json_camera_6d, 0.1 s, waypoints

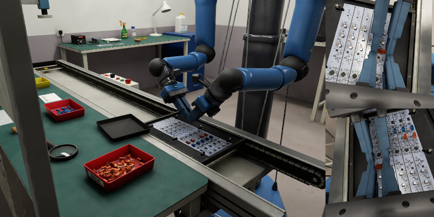R 92 18 991, 50 81 -31, -76 24 -61, 13. L 112 32 972, -42 53 73, 75 -24 61, 17. Base. Camera 1215, 0 -93 -37
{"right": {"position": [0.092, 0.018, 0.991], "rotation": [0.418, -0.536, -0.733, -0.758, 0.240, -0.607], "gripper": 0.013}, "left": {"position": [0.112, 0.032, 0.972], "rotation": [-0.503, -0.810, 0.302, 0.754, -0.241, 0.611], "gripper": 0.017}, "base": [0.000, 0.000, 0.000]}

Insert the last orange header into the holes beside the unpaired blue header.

{"right": {"position": [0.093, 0.017, 0.991], "rotation": [0.417, -0.536, -0.734, -0.758, 0.240, -0.607], "gripper": 0.030}, "left": {"position": [0.112, 0.031, 0.972], "rotation": [-0.494, -0.813, 0.308, 0.763, -0.235, 0.602], "gripper": 0.000}, "base": [0.000, 0.000, 0.000]}
